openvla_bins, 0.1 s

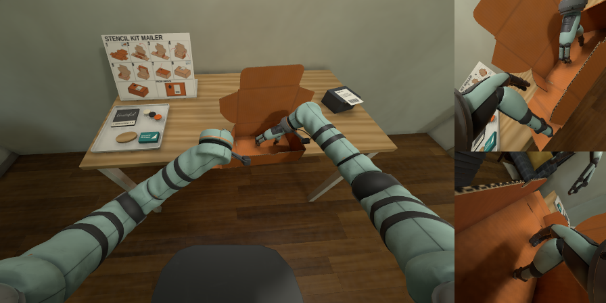R 173 -35 694, -3 41 91, -99 8 -7, 61, tips 11 2 104, 15 75 104, 4 75 105. L -7 -9 555, -1 47 88, -10 88 -47, 81, tips 13 11 103, 18 -89 104, 4 -90 105. Base. Head 0 46. Camera 1338, 0 -58 -81

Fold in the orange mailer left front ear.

128 128 128 128 128 128 190 128 128 128 129 128 128 128 128 128 127 138 141 128 125 120 255 128 128 128 128 128 128 128 128 128 128 128 128 128 128
